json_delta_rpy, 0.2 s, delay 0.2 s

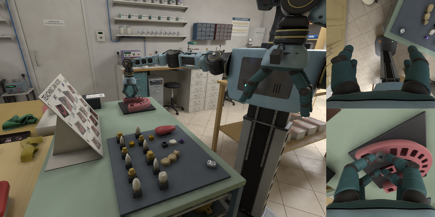R 259 -759 65, 4 4 -100, -69 72 0, 19, tips 18 -17 131, 19 18 131, -19 8 128, -19 -8 127. L 398 105 280, 0 0 -100, 0 -100 0, 112, tips 19 66 131, 19 -66 131, -19 -66 131, -19 66 131. Base. Camera 868 197 418, -64 -67 -37, -72 69 0

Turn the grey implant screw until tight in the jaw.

{"right": {"position": {"x": -0.4, "y": -7.4, "z": 0.3}, "rotation": {"roll": -0.2, "pitch": 0.1, "yaw": -23.1}, "grip": 0.04}}
